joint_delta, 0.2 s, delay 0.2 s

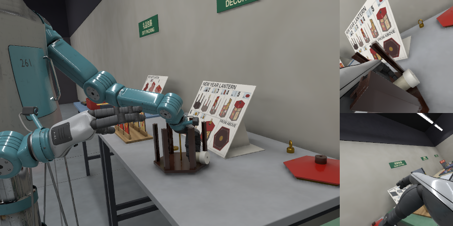R joints -32 14 0 125 32 10 44, 380 -224 265, 78 61 -13, 60 -68 43, 96, tips 15 -12 123, 21 106 124, 4 106 125. L joints 43 -1 -41 47 -11 -79 98, 563 156 41, 6 -7 -100, -50 -86 3, 28, tips 15 -17 124, 15 -77 125, 6 -43 74. Torso joints 458. Base. Camera 465 -773 385, 2 98 -19, 100 -4 -7

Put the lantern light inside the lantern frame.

L499500500501500501500492t500495500i500506500m500500500 B500500500
